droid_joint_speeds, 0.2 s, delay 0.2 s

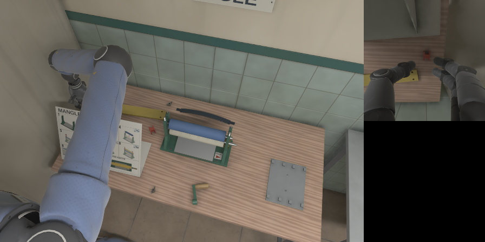R joints 88 -14 -122 68 -60 10 86, 734 285 902, -1 0 -100, 2 100 0, 41, tips 0 -33 176, 15 31 178, -15 31 178. Torso joints 901. Base. Camera 104 -502 2125, 49 20 -85, 34 -94 -2

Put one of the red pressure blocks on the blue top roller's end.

[-0.08, -0.03, -0.05, -0.09, 0.05, -0.02, -0.04, 0.73, 0.000, 0.000, 0.000, 0.000, 0.000, 0.000, 0.000, 0.000, 0.000, 0.006, 0.000, 0.000, 0.00]
